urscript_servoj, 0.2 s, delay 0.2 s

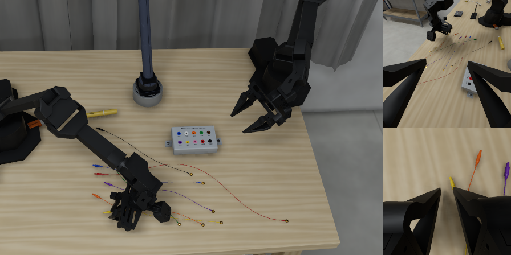R joints 42 45 65 -12 99 -23, 418 -209 20, -21 -47 -86, -91 41 0, 20. L joints 27 -15 126 67 46 84, 328 179 217, 18 -84 -52, -98 -15 -9, 66. Camera 1126 -337 1402, -55 25 -80, 30 95 9
servoj([0.7268, 0.7897, 1.1303, -0.2170, 1.7202, -0.3942]) # right
rq_move(177) # right
servoj([0.4799, -0.2551, 2.2017, 1.1634, 0.8015, 1.4588]) # left
rq_move(0) # left

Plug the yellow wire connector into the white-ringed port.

servoj([0.7303, 0.8166, 1.0499, -0.2331, 1.8119, -0.3943]) # right
